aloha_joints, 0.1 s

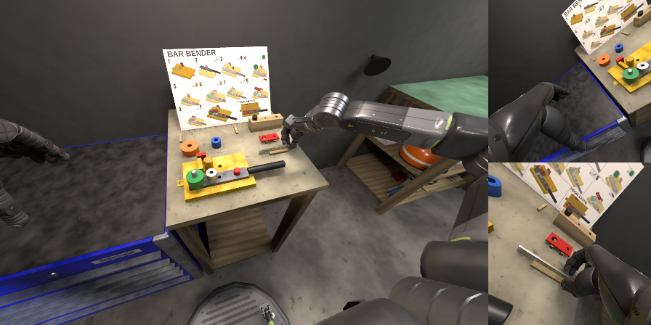R joints 119 68 -116 107 -110 54 -133, 538 -344 30, 0 0 -100, 100 0 0, 16, tips 15 32 125, 24 65 125, 6 62 126, -10 40 66, -21 39 59. L joints 127 64 -75 134 93 -98 70, 362 218 222, 0 -1 -100, -100 0 0, 96, tips 15 13 123, 21 -106 124, 4 -106 125, -12 -107 121, -28 -103 103. Torso joints 209. Base. Head -17 40. Camera 136 -26 434, 64 -23 -73, -29 -96 4
[2.209, 1.112, -1.304, 2.333, 1.626, -1.710, 1.221, 1.00, 0.015, 0.013, 0.123, 0.021, -0.106, 0.124, 0.004, -0.106, 0.125, -0.012, -0.107, 0.121, -0.028, -0.103, 0.103, 2.075, 1.186, -2.030, 1.861, -1.927, 0.940, -2.320, 0.17, 0.015, 0.032, 0.125, 0.024, 0.065, 0.125, 0.006, 0.062, 0.126, -0.010, 0.040, 0.066, -0.021, 0.039, 0.059, 0.209, 0.000, 0.000, 0.000, -0.300, 0.700]

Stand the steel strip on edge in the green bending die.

[2.209, 1.112, -1.304, 2.333, 1.626, -1.710, 1.221, 1.00, 0.015, 0.013, 0.123, 0.021, -0.106, 0.124, 0.004, -0.106, 0.125, -0.012, -0.106, 0.122, -0.028, -0.104, 0.102, 2.073, 1.186, -2.030, 1.862, -1.930, 0.938, -2.317, 0.08, 0.015, 0.038, 0.125, 0.024, 0.061, 0.125, 0.006, 0.057, 0.126, -0.010, 0.040, 0.065, -0.021, 0.039, 0.059, 0.209, 0.000, 0.000, 0.000, -0.300, 0.700]
